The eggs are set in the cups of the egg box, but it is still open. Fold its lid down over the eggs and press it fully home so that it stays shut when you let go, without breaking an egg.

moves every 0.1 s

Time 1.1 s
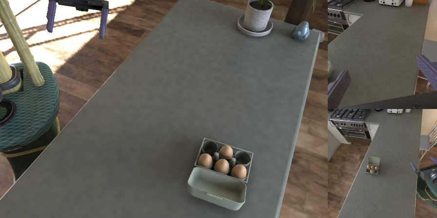C551 R446604394494545411402482498110e375585422

R500500500500500500460
R505503494502498499460
R514508485504495498460
R522513475506493497460
R528517469508491496460
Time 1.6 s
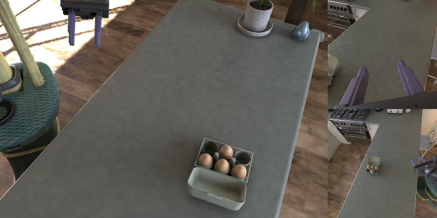C551 R453609387502551414402486489036e375585420

R532519466509489496460
R532520465509488495471
R532521465509488495500
R532521466509489495500
R532522466509489495500
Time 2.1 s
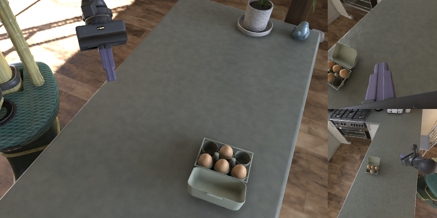C551 R471620367523564426405498468000e377585414

R532523467509488495500
R532523467510488495500
R531523468510488495500
R531524468509489495500
R531525469509489495500
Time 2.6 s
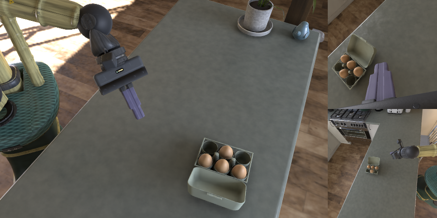C551 R487633349543572445414513450000e385589403

R531526469509488495500
R530527469509488495500
R529528470509489495500
R529528471509489495500
R529529471509488495500
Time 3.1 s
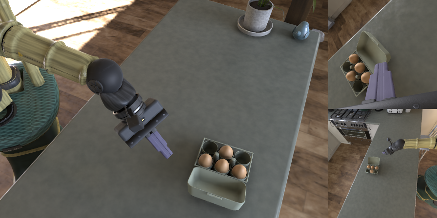C551 R503648333558575469428529437000e395599384

R528530472509488495500
R528532473510488495500
R528533474510489495500
R523530476508490495500
R519525482507491496500
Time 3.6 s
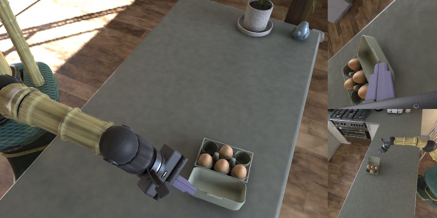C551 R517665319568573494444546430000e406622360

R512515488504494497500
hold
R500499500
hold
R500501500
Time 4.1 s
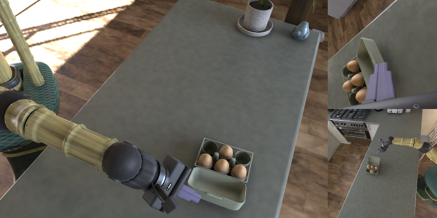C551 R519667317570572498448548430000e409630356

R502511500
R505527500
R508542499
R509548500
R508542503
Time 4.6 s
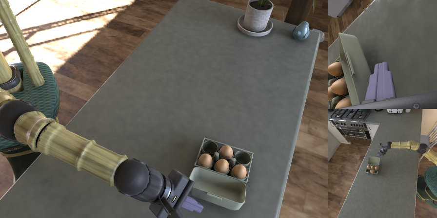C551 R522686317569572498448548430000e411636354

R506531508e502512494
R504514510e499504496
R502497508
R503482508
R503474510
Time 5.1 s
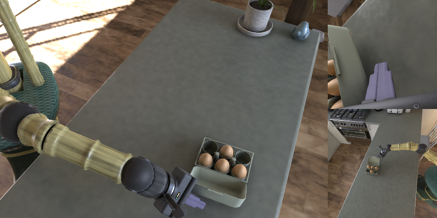C551 R525687321570572498448548430000e412637353

R504469511499500500500
R506467514498500500500
R508468519498499500500
R510470524498499500500
R512474527497499500500
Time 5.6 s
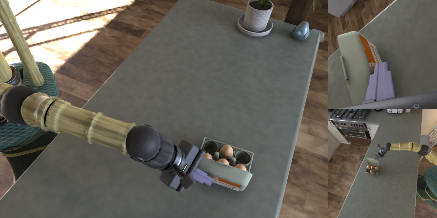C551 R529670331570572496449546428000e414631361

R514479530497499501500
R515486531497499501500
R517492532497499500500
R517498532497499500500
R518504533498499500500
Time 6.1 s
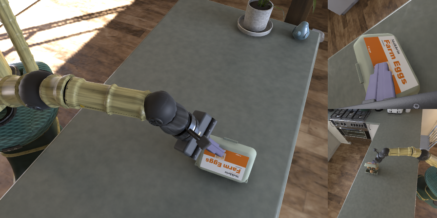C551 R538665348569572493450541424000e421630373

R518511531498499500500
R516516527497499500500
R514518522497499500500
R513518517498499500500
R510516512498500500500
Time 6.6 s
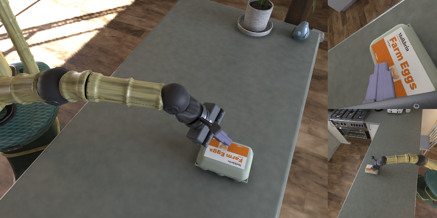C551 R546675360569572491451538422000e428636381

R507512508
R504508505
R502507501
R500506500
hold
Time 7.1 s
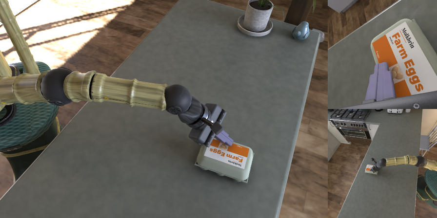C551 R547677362569571490451537421000e430638383

hold
R497494500
R494482501500499501540
R489468501500500500540
R483461502500500500540
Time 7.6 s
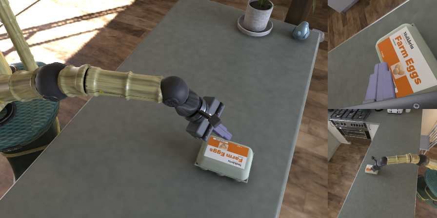C551 R544668363569572490451537421000e427633383

R479461502500500500540
R476465503500500500540
R477471503500500500540
R481478503500500500540
R489489501500500501540
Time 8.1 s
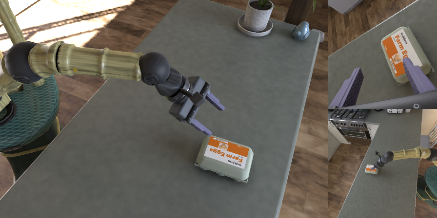C551 R533652364569571490451537421077e416616383

R496497500500500501540
R500500500500500500524
hold
hold
hold
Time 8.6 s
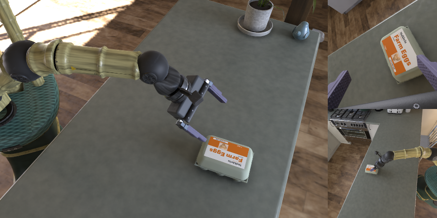C551 R533652364569572490451537421110e415615383

hold
R500500500
hold
hold
hold
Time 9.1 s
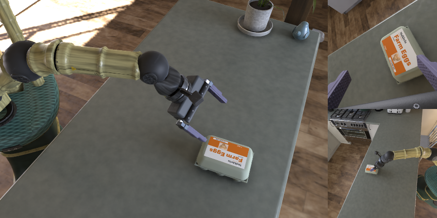C551 R533652364569572490451537421110e415615383

done
